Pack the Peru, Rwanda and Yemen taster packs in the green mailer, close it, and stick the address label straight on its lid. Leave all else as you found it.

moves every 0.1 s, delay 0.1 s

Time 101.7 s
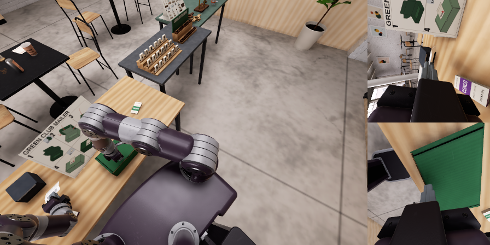C559 R403720315500600500428500569000e434601308 L337707265425544549537590476000e393613234

R499500552501493501500 L542500539501501500500e523501542
R500500552501494501500 L541499540
R500502549501494500500 L540498540
R500510535501495500500 L540499540
R500516519 L540500540500501500500
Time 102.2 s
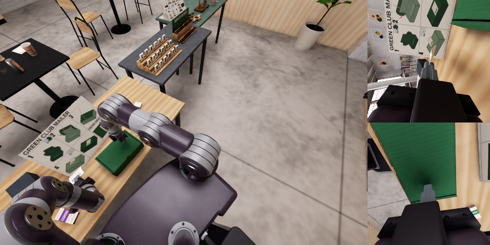C559 R402722345500600499419501559000e440610324 L361708286425544549537590476000e407613256

R500513507 L540500539
R500508501 L539500539
R501505499 L539499538500502500500
R501504499 L539500538
R501505499 L539500539
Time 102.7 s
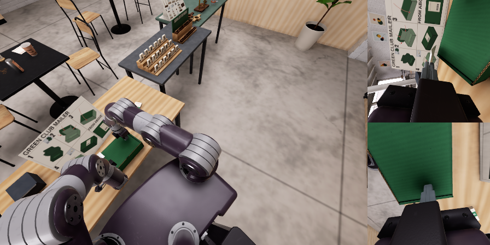C559 R401727351500600500418500557000e441619326 L382708308425544550536590475000e428614271

R501505499 L537500538
L530500531
L522500522500501499500
L512499512
hold
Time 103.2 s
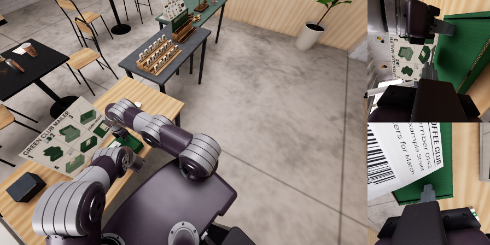C559 R400728351500600500418500557000e440619326 L399708326426544551536590475000e442617279

hold
hold
hold
L499500500
L498500500
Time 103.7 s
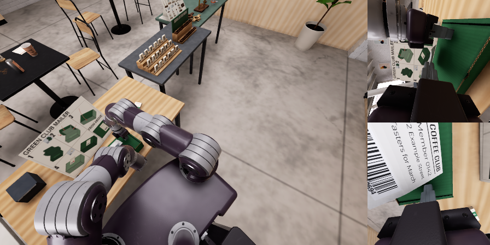C559 R401728351500600500418500557000e440620326 L400708327426544551536590475000e443616279

hold
L499500499
hold
hold
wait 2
Le500499504
